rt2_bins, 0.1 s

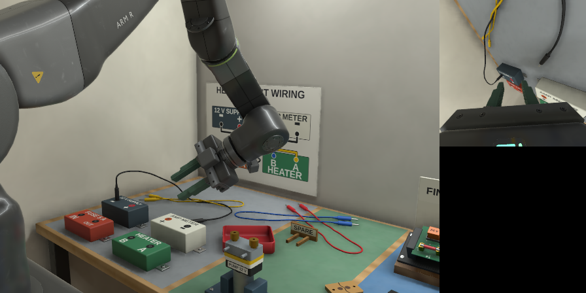R 576 226 84, -41 71 -57, -27 -69 -67, 38. Base. Camera -28 -394 347, 75 63 -20, 64 -77 0

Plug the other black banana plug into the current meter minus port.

0 130 126 127 117 138 127 167 128 128 128
